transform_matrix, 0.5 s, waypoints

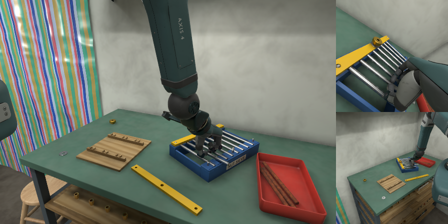R 449 -408 36, 4 -3 -100, 66 -75 5, 0, tips 18 35 106, 19 55 108, 6 44 71. Base. Camera -112 -331 393, 93 8 -36, 9 -100 0
matrix: 0.752 0.658 0.043 0.449 0.659 -0.751 -0.032 -0.408 0.012 0.052 -0.999 0.036; gripper: 0.000; thumb: 0.018 0.035 0.106; index: 0.019 0.055 0.108; middle: 0.006 0.044 0.071
base: 0.000 0.000 0.000

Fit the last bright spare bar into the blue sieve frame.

matrix: 0.741 0.670 0.044 0.463 0.671 -0.741 -0.028 -0.395 0.014 0.050 -0.999 0.038; thumb: 0.019 0.042 0.103; index: 0.020 0.048 0.105; middle: 0.007 0.044 0.067
base: 0.000 0.000 0.001
